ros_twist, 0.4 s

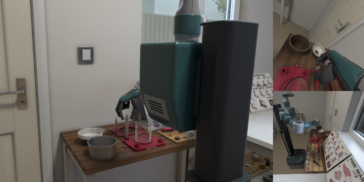R 491 -44 129, 2 1 -100, 38 92 2, 28, tips 15 26 124, 24 69 126, 6 70 124, -10 41 61, -22 40 55. Base. Camera -461 449 445, 86 -49 -18, -49 -87 2

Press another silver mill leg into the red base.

twist: {linear: {x: -0.001, y: -0.001, z: 0.012}, angular: {x: 0.00, y: 0.00, z: 0.00}}
gripper: {position: 0.028}
thumb: {thumb_x: 0.000, thumb_y: 0.000, thumb_z: 0.003}
index: {index_x: 0.000, index_y: 0.000, index_z: 0.000}
middle: {middle_x: 0.000, middle_y: -0.003, middle_z: 0.000}
ring: {ring_x: 0.000, ring_y: 0.000, ring_z: 0.003}
little: {little_x: -0.001, little_y: 0.000, little_z: 0.004}
cmd_vel: {linear: {x: 0.000, y: 0.000}, angular: {z: 0.000}}
